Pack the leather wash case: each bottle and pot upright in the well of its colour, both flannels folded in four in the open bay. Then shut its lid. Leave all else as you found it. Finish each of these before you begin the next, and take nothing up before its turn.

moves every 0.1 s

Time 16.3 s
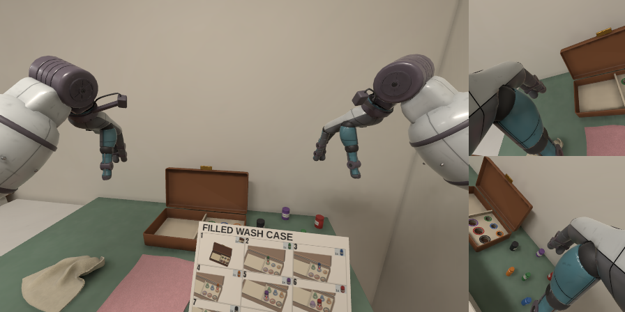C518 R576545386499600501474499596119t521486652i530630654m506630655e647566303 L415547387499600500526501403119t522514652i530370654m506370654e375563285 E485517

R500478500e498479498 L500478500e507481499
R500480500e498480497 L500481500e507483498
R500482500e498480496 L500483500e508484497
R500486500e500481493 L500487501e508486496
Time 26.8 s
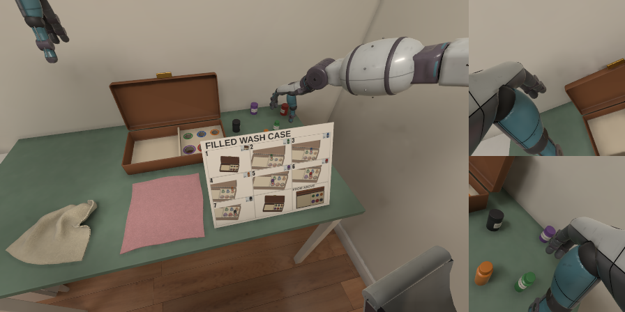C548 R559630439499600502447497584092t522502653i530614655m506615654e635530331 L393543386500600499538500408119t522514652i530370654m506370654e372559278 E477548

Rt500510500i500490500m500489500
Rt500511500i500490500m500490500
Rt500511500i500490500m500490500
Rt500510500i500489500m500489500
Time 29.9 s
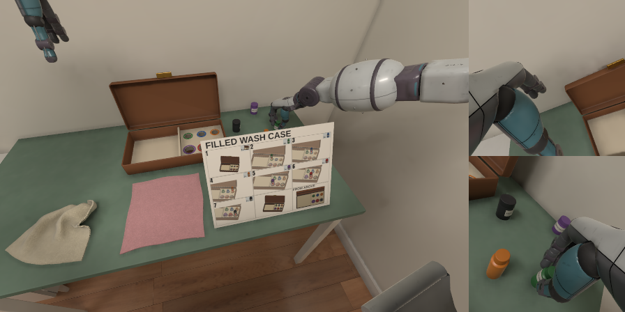C548 R555646436499600502447498584021t521536654i530578656m506578655e632539333 L393542386500600499538500408119t522514652i530370654m506370654e372559278 E477548

Rt501509497i500491497m500496498
Rt502517495i500489496m500495498
Rt502518495i500489496m500495498
Rt501511497i499493498m500497499
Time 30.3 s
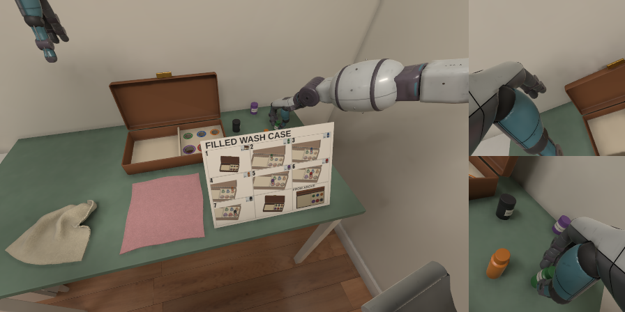C548 R556646436499600501447498584019t522537653i530576655m506577654e632539333 L393542386500600499538500408119t522514652i530370654m506370654e372559278 E477548

hold
hold
R500489500
R500477500
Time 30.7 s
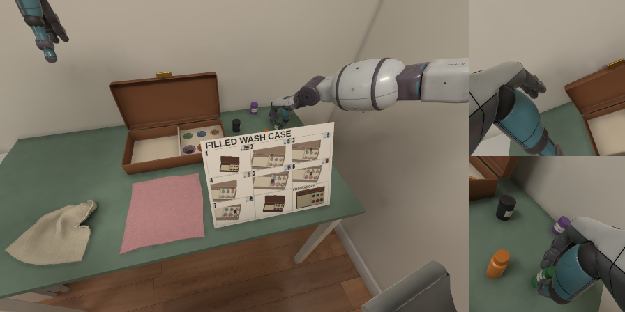C548 R556645436499600501446498584019t522537653i529576655m505577654e633539333 L393542386500600499538500408119t522514652i530370654m506370654e372559278 E477548

R499460500t501512497i500492497m501496498
R496453499e509484492
R482455497500501500500i500491497e502484498
R467465495500503500500t501514496i500490497m500495498e492484506
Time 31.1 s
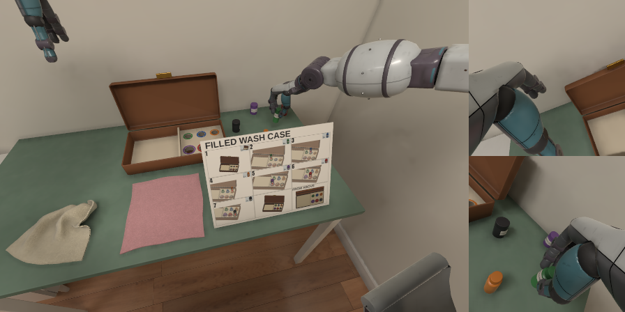C548 R551627436498600502447497585019t522537653i530576654m506577654e635534330 L393542386500600500538500408119t522514652i530370654m506370654e372559279 E477548

R453482493499504499500t501515496
R446492494500505499500t502516495i499489496
R443501493500505499500t502517495i499488496m500493498
R444501493500505500500e470498521
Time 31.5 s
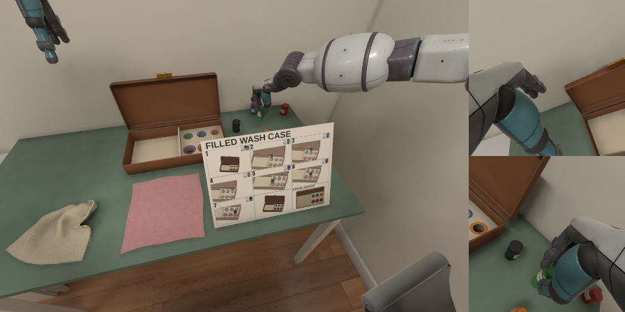C548 R533624434499600502453498588018t521538653i530576654m506577654e627532337 L393543386500600499538499408119t522514652i530370654m506370654e372560278 E477548

R444498492500505500500e466496522
R444499491500505500500e465498521
R443499492501505500500e463498520
R444501492500505500500e460500520
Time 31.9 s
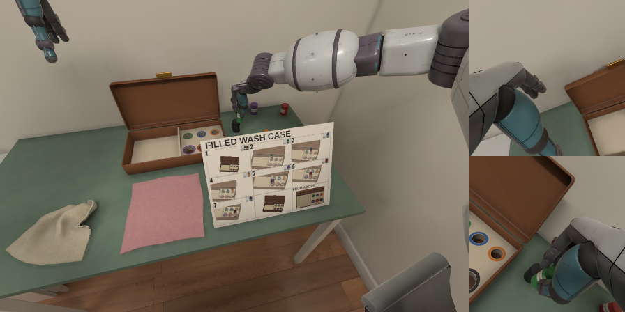C548 R507624430499600502460498592018t521538653i530576654m505577654e613530346 L393543386500600499538500408119t522514652i530370654m506370654e372559279 E477548

R444500493500506500500e458500519
R444500493500506500500e456501518
R444500492501505500500e454502517
R444499492501505500500e453502515
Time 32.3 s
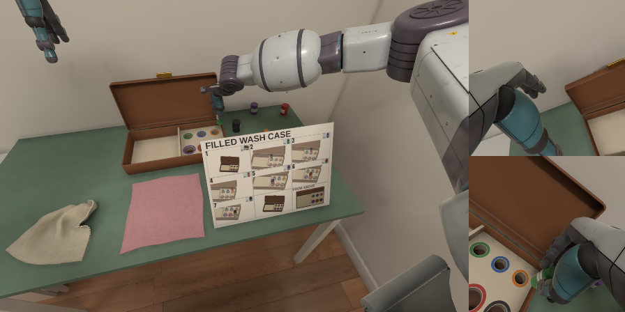C548 R484624427499600501467498595018t521538653i530576654m505577654e595531353 L393543386500600499538500408119t522514652i530370654m506370654e372559278 E477548

R444499492501505500500e450502514
R444499493501505500500e449502512
R444501492500505499500e447505510
R445503493500505500500e448505507
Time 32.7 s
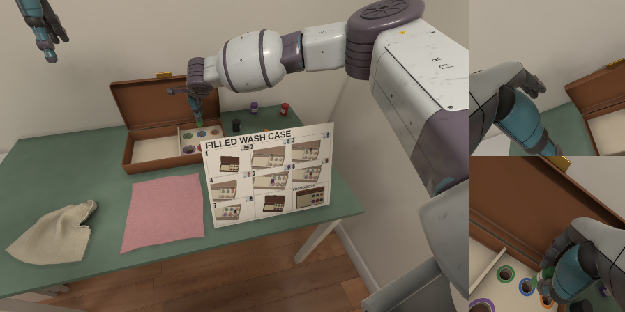C548 R462624424500600501474499597018t521538653i530576654m505577654e575532358 L393543386500600499538500408119t522514652i530370654m506370654e372559278 E477548

R452512493500504500500e452509505
R463522495501503500500e460514503
R479529496501502500500e474518501
R492524499
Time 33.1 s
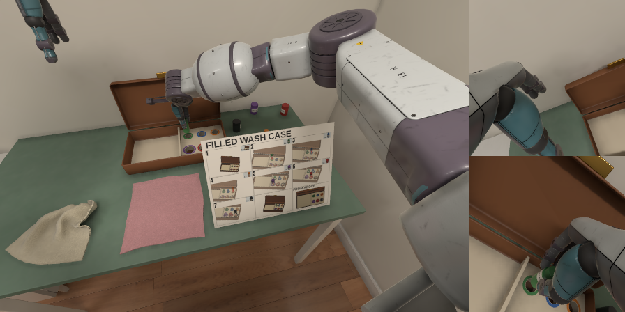C548 R449631422500600501478499598018t522538653i530576654m505577654e559537359 L393543386500600499538499408119t522514652i530370654m506370654e372559278 E477548

R501514501
hold
R500500500
hold
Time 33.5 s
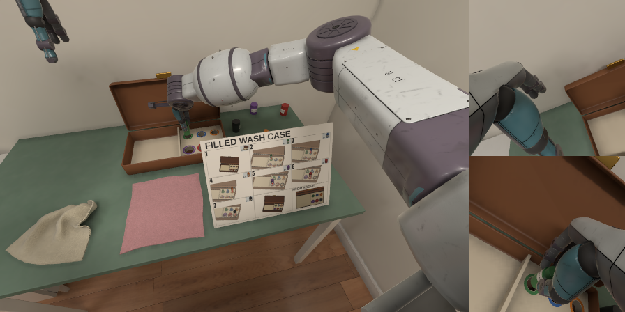C548 R449635423499600502478498598018t522538653i530576654m505577654e558539360 L393543386500600500538500408119t522514652i530370654m506370654e372559278 E477548

hold
hold
hold
R501502500
R501504500
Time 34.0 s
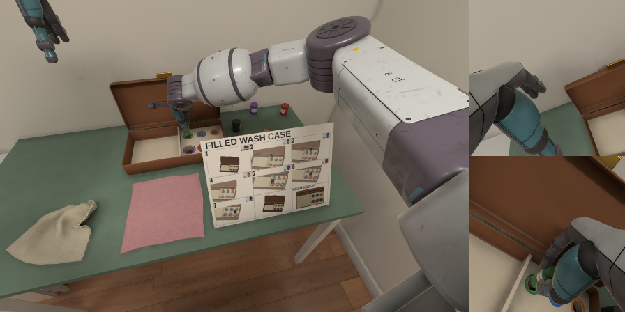C548 R449635423499600502478498598018t522538653i530576654m505577654e558539359 L393543386500600499538500408119t522514652i530370654m506370654e372559278 E477548

R500506500
R500506501
R500507501
R500506500
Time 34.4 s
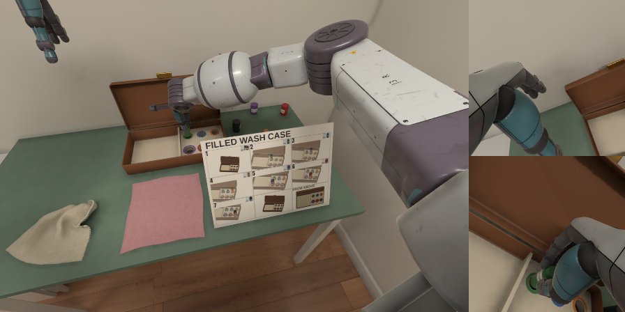C548 R449638423499600502478498598018t522538653i530576654m505577654e558541359 L393543386500600499538500408119t522514652i530370654m506370654e372559278 E477548

R500506499
R500505500
R500506500
R500506500
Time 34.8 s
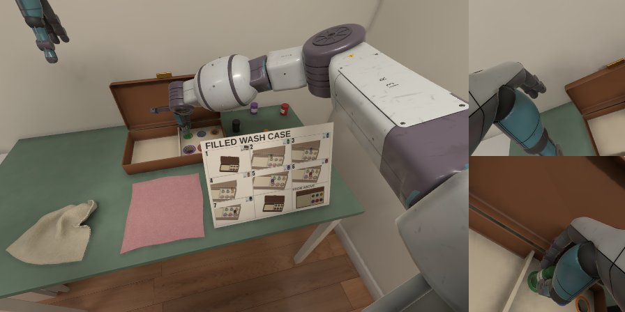C548 R449640423499600502478498598018t522538653i530576654m505577654e557543359 L393543386500600499538500408119t522514652i530370654m506370654e372559278 E477548

R500507500
R500506500e497501500
R500506500e495500501
R500505500
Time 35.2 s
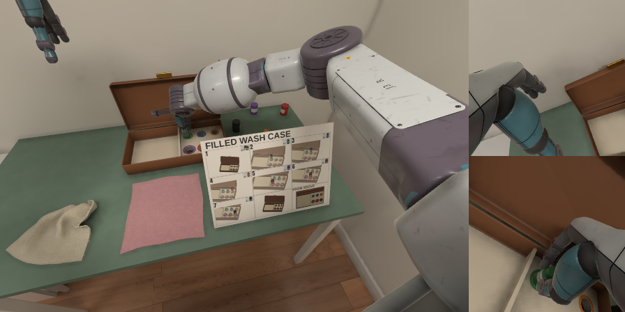C548 R449643423499600502478498598018t522538653i530576654m505577654e556543359 L393543386500600499538500408119t522514652i530370654m506370654e372559278 E477548

R500507500
R500506500
R500506500
R501506500
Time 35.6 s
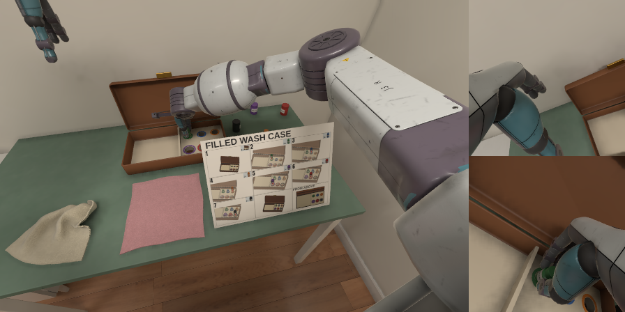C548 R449645423499600502478498598018t522538653i530576654m505577654e556545359 L393543386500600499538500408119t522514652i530370654m506370654e372559278 E477548

R500500500
hold
R500500500
Rt501517495m501493497
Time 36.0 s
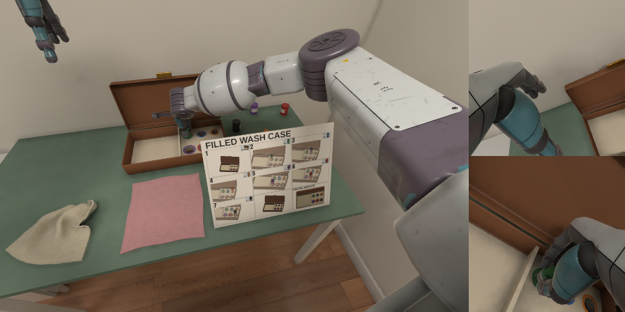C548 R449645423499600502478498598018t522538653i530576654m505577654e556545359 L393543386500600499538500408119t522514652i530370654m506370654e372559278 E477548

hold
hold
Rt501514496i499490497m501494497
Rt500506499i500496499m500497499
Rt500499500i501500500m499500500
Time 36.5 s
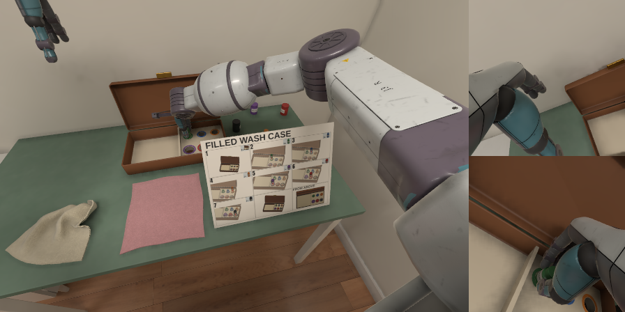C548 R449645423499600502478498598019t521537653i530576654m506577654e556545359 L393543386500600499538500408119t522514652i530370654m506370654e372559278 E477548

Ri500501500m500501500
hold
Rt500499500i499501500m500501500
Rt500498500i500502500m500502500
Rt500494500i500508500m500508500
Rt500494500i500509500m500508500
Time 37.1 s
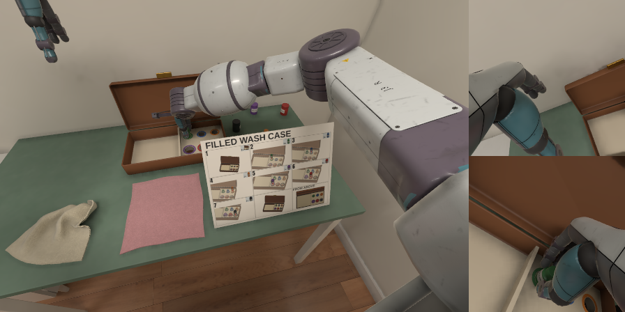C548 R449645423499600502478498598025t521534653i530579655m505580655e556545359 L393543386500600499538500408119t522514652i530370654m506370654e372559278 E477548

Rt500496500i500505500m500505500
Rt500499500
hold
hold
Rm501501500
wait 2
R500490500t500497500i500503500m500504500
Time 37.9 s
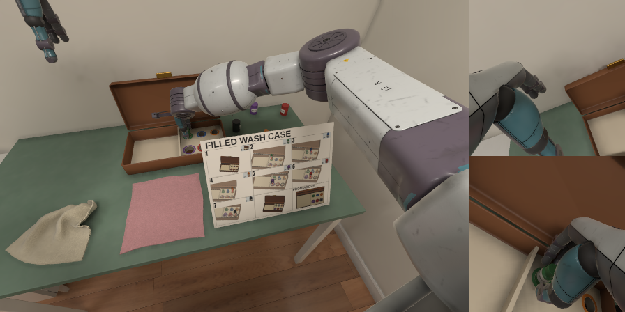C548 R449645423499600502478498598036t521530653i530586655m506586654e556545359 L393543386500600499538500408119t522514652i530370654m506370654e372559278 E477548

R500477500t500496500i500504500m500506500
R501461500m500504500e508477501
R505454499m500501500e513471500
R519456500
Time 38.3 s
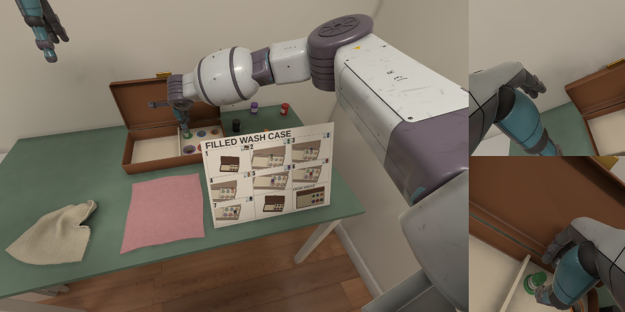C548 R450632423499600503478497598044t521526653i530590655m506591654e560537359 L393543386500600499538500408119t522514652i530370654m506370654e372559278 E477548

R536468500
R550485501e547488496
R555494502e551491493
R557500501e551495491
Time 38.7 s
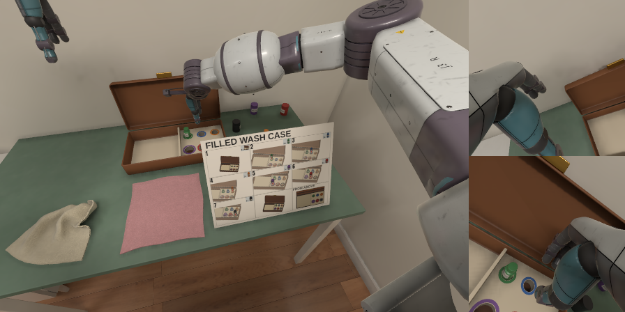C548 R467623423499600503478497598044t521526653i530590655m506591654e577531358 L393543386500600499538500408119t522514652i530370654m506370654e372559278 E477548

R557500501e550497489
R557501500e549498487
R556500501e548498485
R556500501e547499483
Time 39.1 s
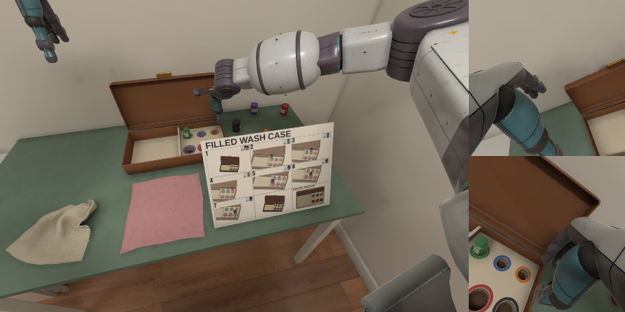C548 R490623423499600503478497598044t521526653i530590655m506591654e597530352 L393543386500600500538500408119t522514652i530370654m506370654e372559278 E477548

R556500501e547501481
R557501501e544499480
R557501501
R556499501
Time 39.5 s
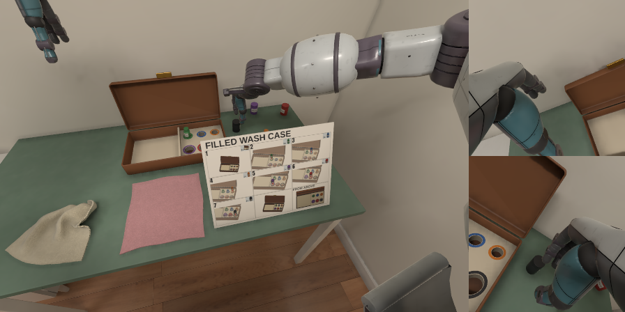C548 R513623423499600503478497598044t521526653i530590655m506591654e616530344 L393543386500600500538500408119t522514652i530370654m506370654e372559278 E477548

R556500500
R556500500e540501473
R556500501e537501473
R557500502e535501472
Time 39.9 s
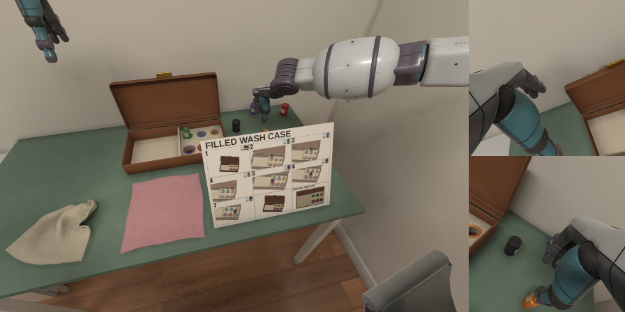C548 R535623423499600503478497598044t521526653i530590655m506591654e632531333 L393542386500600500538500408119t522514652i530370654m506370654e372559278 E477548

R557501501e534504471
R556499501e530503472
R556501500
R556499502
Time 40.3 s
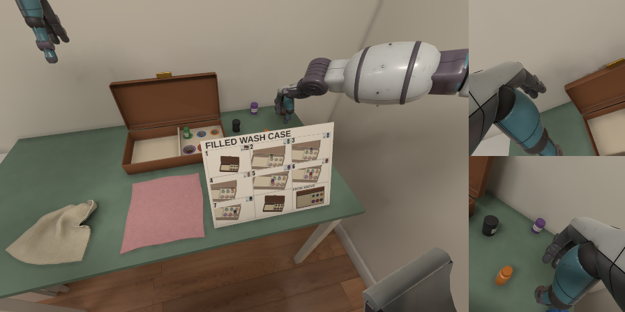C548 R558623424499600502478497598044t521526653i530590655m506591654e645533321 L393543386500600500538500408119t522514652i530370654m506370654e372559278 E477548

R557502501
R554505501
R548507501
R532515501
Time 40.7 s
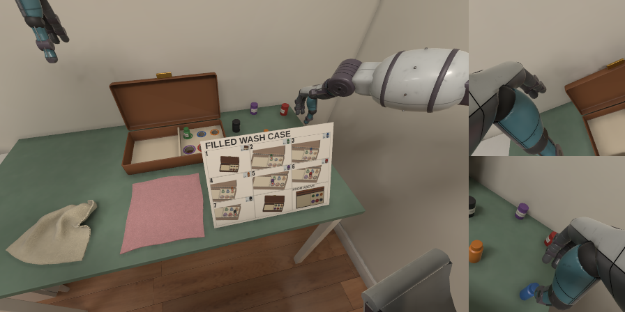C548 R578624424500600502478498598044t521526653i530590655m506591654e654536310 L393543386500600500538500408119t522514652i530370654m506370654e372559278 E477548

R515519500
R502515500
hold
hold
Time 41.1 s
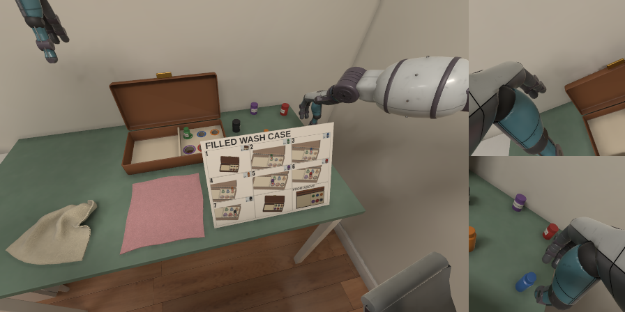C548 R584630424500600502478498598044t521526653i530590655m506591654e655537309 L393543386500600499538500408119t522514652i530370654m506370654e372559278 E477548

hold
hold
R496509499e496497506
R491519498
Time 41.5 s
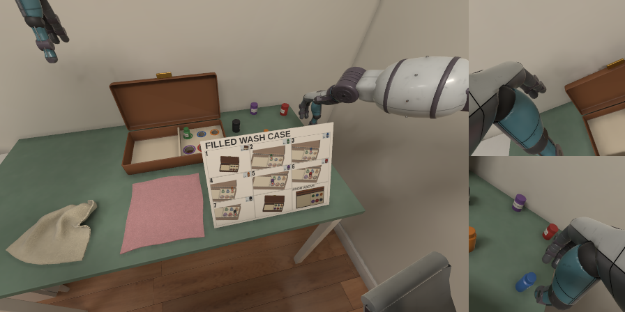C548 R583631424500600502478498598044t521526653i530590655m506591654e654537310 L393542386500600500538500408119t522514652i530370654m506370654e372559279 E477548

R490527498
R493530499500501500500
R497529499
R500525499
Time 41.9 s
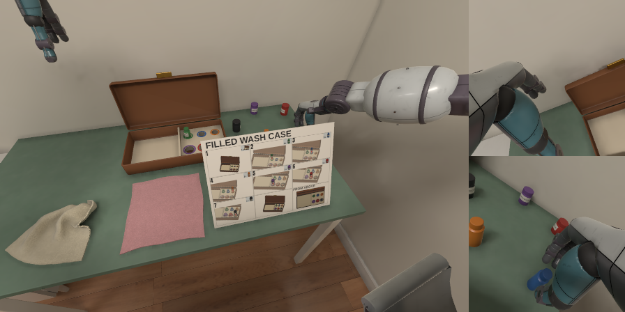C548 R580640423500600502479498598044t521526653i530590655m506591654e651538314 L393542386500600499538500408119t522514652i530370654m506370654e372559278 E477548

R501514500
R500505500
hold
hold
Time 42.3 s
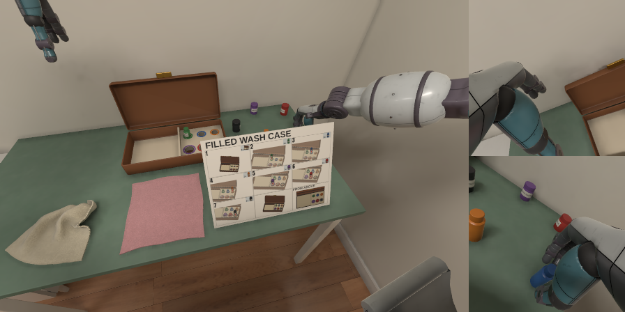C548 R580645423500600502479498598044t521526653i530590655m506591654e650539315 L393542386500600499538500408119t522514652i530370654m506370654e372559278 E477548

hold
Rt500503500i500496500m500497500
Rt500507500i500493500m500493500
Rt500510500i500490500m500491500
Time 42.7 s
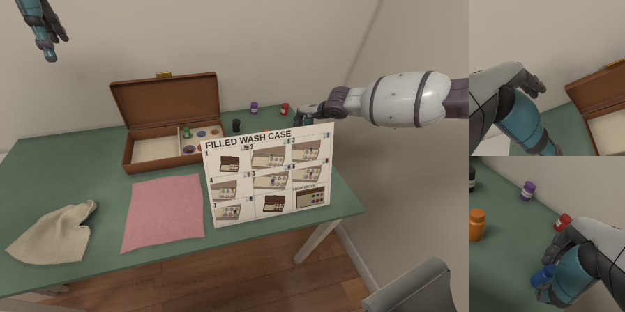C548 R580646423500600502479498598034t521530653i530585655m506586654e650539315 L393542386500600499538500408119t522514652i530370654m506370654e372559278 E477548

Rt500510500i500489500m500490500
Rt500509500i500494500m500490500
Rt500504500i500494500m499495500
Rt500501499i500496499m500500499
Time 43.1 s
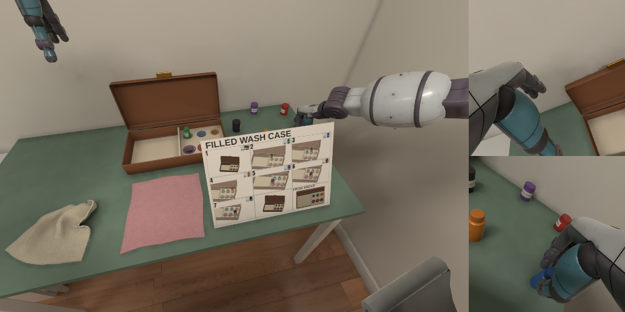C548 R580645423500600502479498598021t521536654i530577655m506578655e650539315 L393542386500600499538500408119t522514652i530370654m506370654e372559278 E477548

Rt501508497i500492497m500498498
Rt502516495i499489496m500496498
Rt502515496i499491497
Rt501511497i499493498m500497499
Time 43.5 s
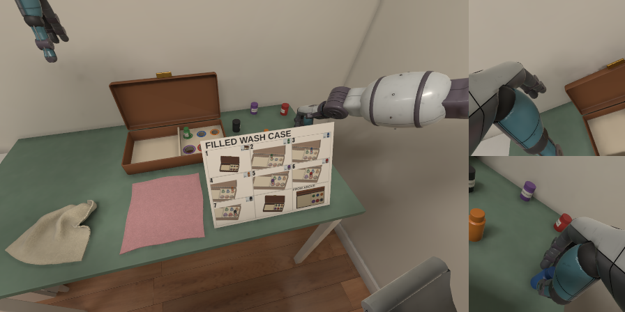C548 R580646423500600502479498598019t521538652i530576654m505578654e650539315 L393542386500600499538500408119t522514652i530370654m506370654e372559278 E477548

R500500500
hold
hold
R500489500
R500477500
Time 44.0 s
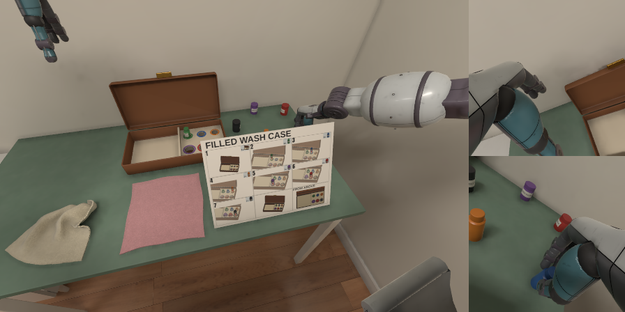C548 R580645423500600502479498598019t521538652i529576655m505578654e650539315 L393542386500600499538500408119t522514652i530370654m506370654e372559278 E477548

R499462500t501511497i500491497
R496455500i500492498e508490490
R483455500i500492497
R469464501t501513497i500490497m501496499
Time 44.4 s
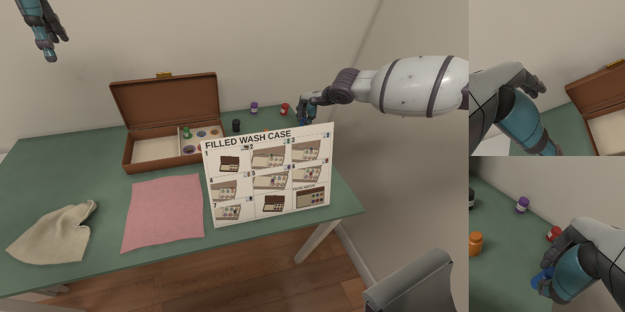C548 R578628423499600503479497598019t521538652i530576655m505578654e653535312 L393542386500600500538500408119t522514652i530370654m506370654e372559279 E477548

R454480501t501515496i500489496
R447493502t501510498i499493498m500497499
R444500501t501511497i499492497e473492530
R445500502t501513496i499491497m500496498e470492531
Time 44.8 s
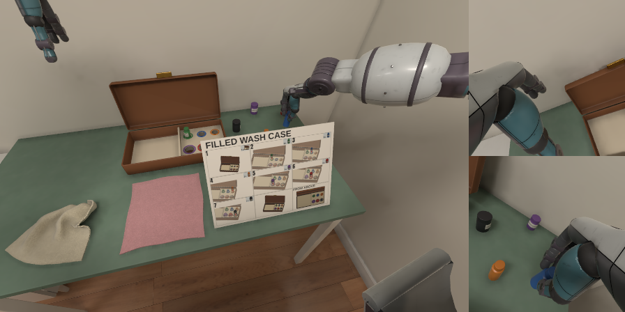C548 R558623423500600502479498598019t521538653i530576654m505578654e645533321 L393542386500600499538500408119t522514652i530370654m506370654e372559278 E477548

R445499501t502515496i500490497m501495498e467492531
R444499501t501513496i500491497m501496498
R444498501t501510498i499493498m500497499
R445502500i499492498m500496499
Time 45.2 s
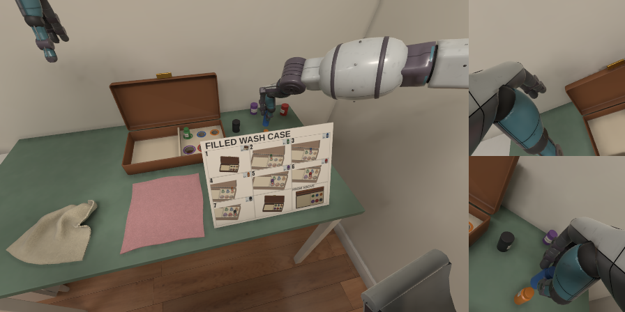C548 R536623425500600502479498598018t521538652i530576654m506578654e631531334 L393543386500600500538500408119t522514652i530370654m506370654e372559279 E477548

R444501501t501512497e460497528
R444500502t501511497e458496527
R445499502t501510497i500493497e457495525
R445499501
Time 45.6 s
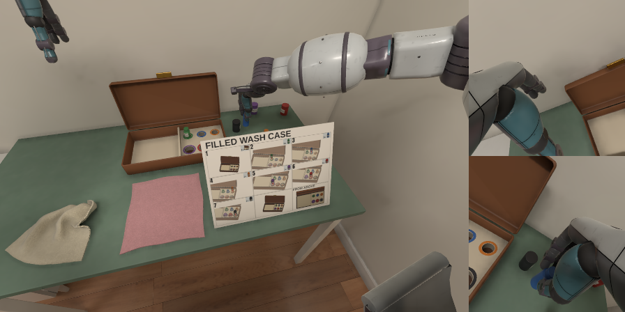C548 R516623425499600502479498598019t521538653i530576655m506578654e615530344 L393543386500600499538499408119t522514652i530370654m506370654e372559278 E477548

R445499501i499493498
R445500501t501511497e456501519
R444500501501499500500e453500518
R444500501e452500516
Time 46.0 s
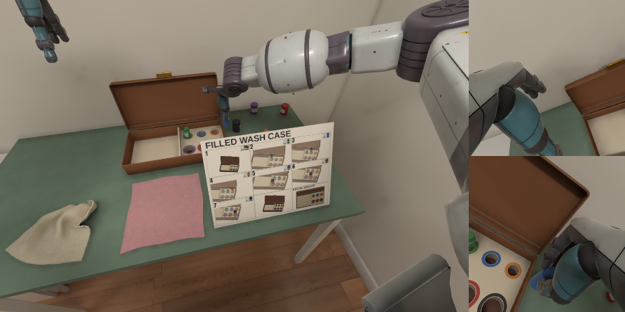C548 R491623426500600502479498598019t521538652i530576655m506578654e597530352 L393543386500600499538500408119t522514652i530370654m506370654e372559278 E477548

R444500501t502512497i500491497m501496498e451502514
R446502501500500500500t502513497e451504512
R453511501t502514496i500490497m500495498e456508509
R463523500t502516496i499490497
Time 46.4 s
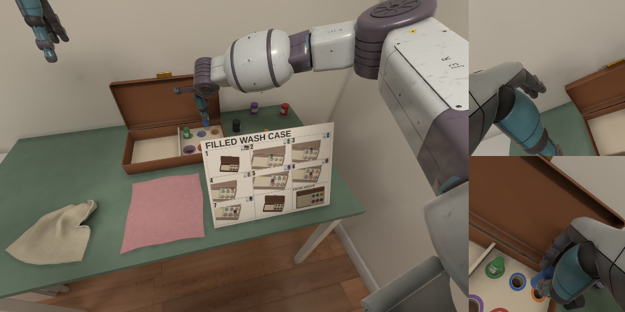C548 R469625426500600502478498598018t521538652i530575654m506578654e577531358 L393543386500600499538500408119t522514652i530370654m506370654e372559278 E477548

R479527500
R493524500
R502515501i500489496
R502506500t501509497i500493497m501496498
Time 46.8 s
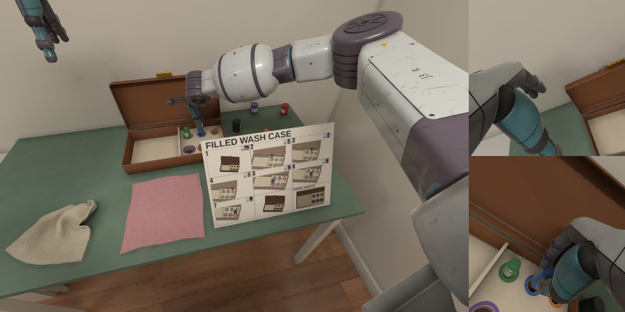C548 R464634426500600502478498598018t521538653i530576654m505578654e571537358 L393543386500600499538500408119t522514652i530370654m506370654e372559278 E477548

hold
Ri499493498
R500500500
R500501500
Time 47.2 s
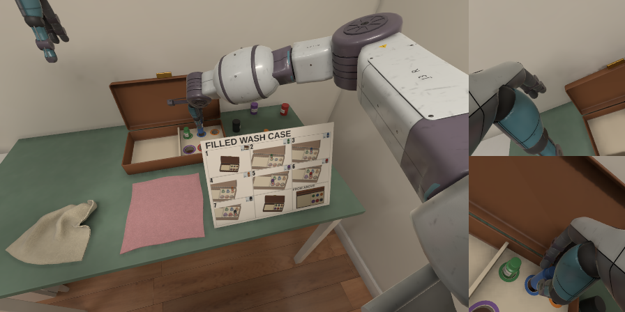C548 R464634426500600502478498598019t521538652i530576654m506578654e571538359 L393543386500600499538500408119t522514652i530370654m506370654e372559278 E477548

R501503500
R501505500
R500506500
R500506500
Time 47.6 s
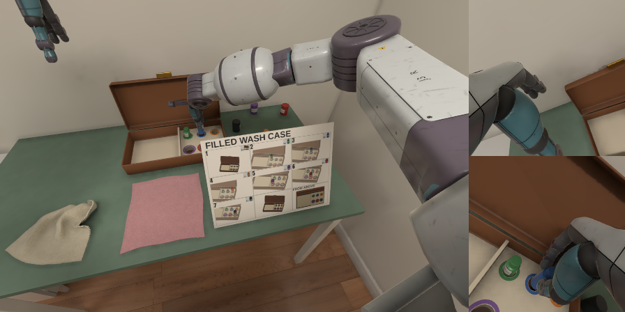C548 R464636426500600502478498598019t521538652i530576654m506578654e571539359 L393543386500600499538500408119t522514652i530370654m506370654e372559278 E477548

R500506500e498500500
R500506500
R500506500
R500507500
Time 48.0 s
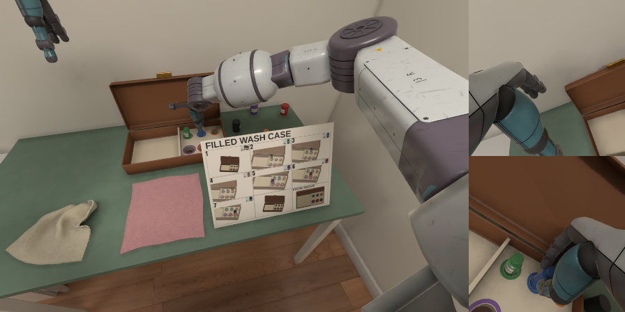C548 R464639426500600502478498598019t521538652i530576654m506578654e570540359 L393543386500600499538500408119t522514652i530370654m506370654e372559278 E477548

R500506500
R499506500
R500506500
R500506500
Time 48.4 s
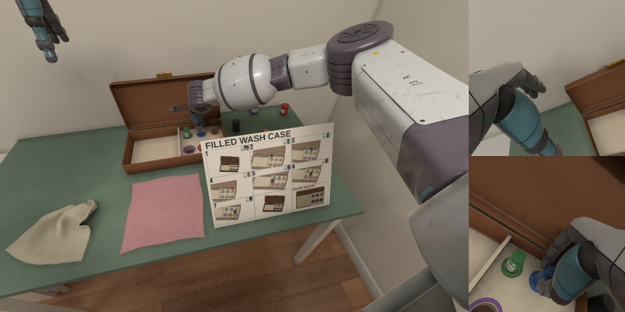C548 R464641426500600502478498598019t521538652i530576654m506578654e570541359 L393543386500600499538500408119t522514652i530370654m506370654e372559278 E477548

R500506500
R500506500
R500506500
R500506500
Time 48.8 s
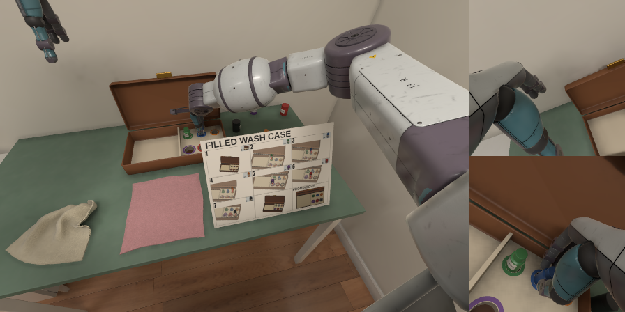C548 R464644426500600502478498598019t521538652i530576654m506578654e569543359 L393543386500600499538500408119t522514652i530370654m506370654e372559278 E477548

R500506499
R500505499
R500500500t501511497
Rt501512497i499492498
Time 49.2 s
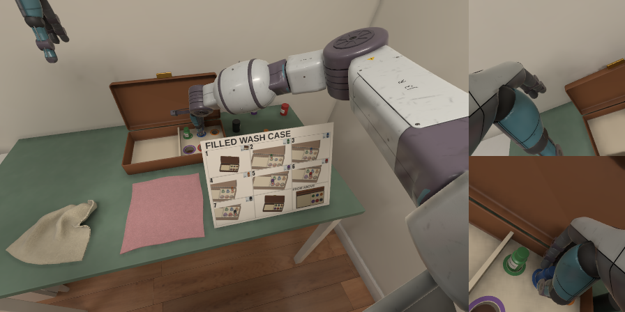C548 R464645426500600502478498598018t521538652i530576654m506578654e569544359 L393543386500600500538500408119t522514652i530370654m506370654e372559279 E477548

hold
hold
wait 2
Rt501509498i500494498m500497499
Rt500503499i500498499m500499499
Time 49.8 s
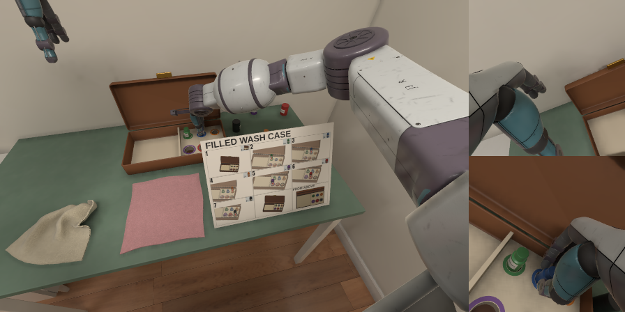C548 R464645426500600502478498598019t521538652i530576655m506578654e569544359 L393543386500600499538500408119t522514652i530370654m506370654e372559278 E477548

Rt500499500i500501500m500501500
hold
Rt500499500i500501500m500501500
Rt500499500i500501500m500501500
Rt500497500i500503500m500503500
Rt500494500i500508500m500506500
